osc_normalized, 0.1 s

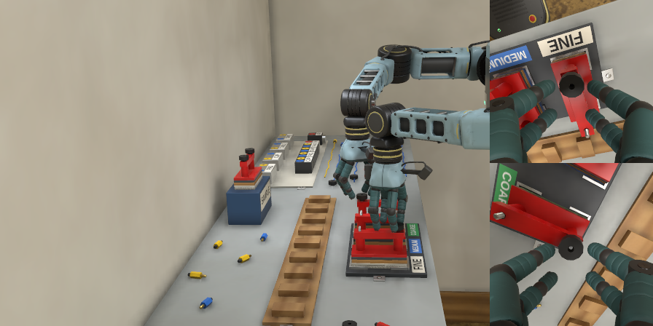R 441 82 106, 1 0 -100, 91 41 1, 34, tips 18 -25 131, 19 25 131, -19 24 131, -19 -24 131. L 373 315 106, 0 0 -100, 28 96 0, 33, tips 19 24 131, 19 -25 131, -19 -24 131, -19 25 131. Base. Camera 393 1740 596, 19 -95 -24, -98 -18 -6

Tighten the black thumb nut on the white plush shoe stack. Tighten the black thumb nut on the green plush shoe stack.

[0.010, 0.009, 0.003, 0.001, -0.001, 0.181, 0.39, 0.000, 0.000, 0.000, 0.000, 0.000, 0.000, 0.000, 0.000, 0.000, 0.000, 0.000, 0.000, -0.006, 0.024, 0.002, 0.000, 0.001, 0.335, 0.41, 0.000, 0.000, 0.000, 0.000, 0.000, 0.000, 0.000, 0.000, 0.000, 0.000, 0.000, 0.000, 0.000, 0.000, 0.000]
